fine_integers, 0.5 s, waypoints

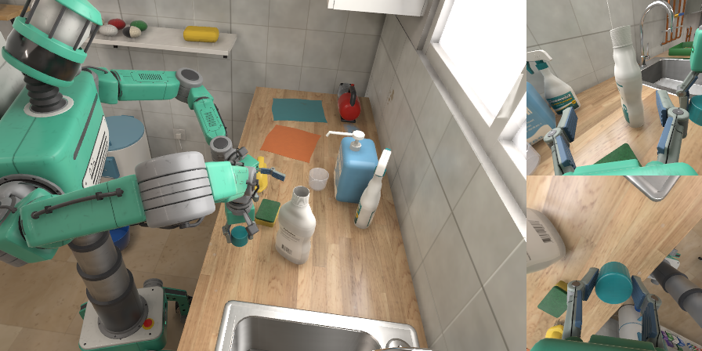R 464 -152 101, 0 0 -100, -100 -6 0, 49. L 575 -36 166, 61 -78 -14, -78 -62 0, 108. Base. Camera 381 -772 875, 17 74 -66, 98 -18 5
46367,-15155,10054,-22832,21518,-34,4862,57508,-3618,16638,18155,-8807,15803,10802,0,0,0

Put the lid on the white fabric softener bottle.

46969,-15275,25306,-27948,14398,11,3933,57539,-3680,16606,18164,-8804,15800,10799,-4,-3,1
